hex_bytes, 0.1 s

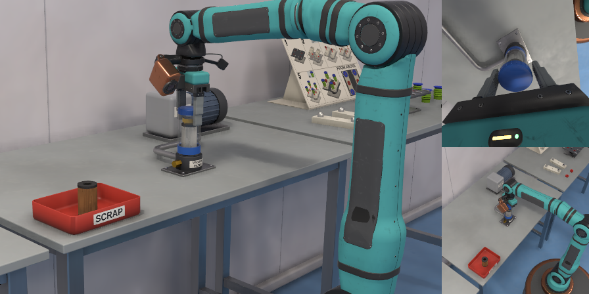R -69 395 1797, 0 100 1, 54 1 -84, 68. Camera 530, 1 25 97, 100 -2 0

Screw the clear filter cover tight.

7FE7FB7FF809807763615
